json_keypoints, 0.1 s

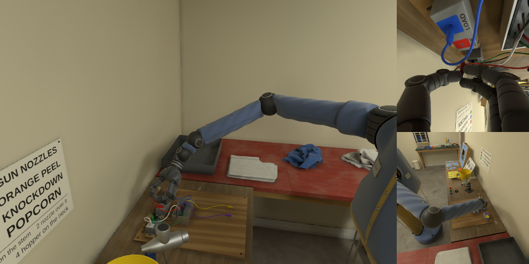R 956 -183 93, 28 73 -62, -93 37 0, 0, tips 0 -14 159, 15 10 160, -15 4 159. Base. Camera 512 789 842, 23 -91 -36, -97 -25 1
{"arm": {"points": [921.6, -270.8, 167.5, 965.0, -186.8, 92.9, 946.4, -179.5, 93.0], "thumb": [0.0, -13.7, 158.6], "index": [15.2, 10.1, 159.9], "middle": [-15.2, 3.8, 159.2]}, "base": [0.0, 0.0, 0.000]}

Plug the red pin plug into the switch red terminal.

{"arm": {"points": [923.1, -269.8, 163.8, 966.8, -185.8, 89.3, 947.8, -178.3, 89.4], "thumb": [0.0, -8.9, 155.6], "index": [15.2, 6.3, 157.9], "middle": [-15.2, 1.8, 157.9]}, "base": [0.0, 0.0, -0.001]}
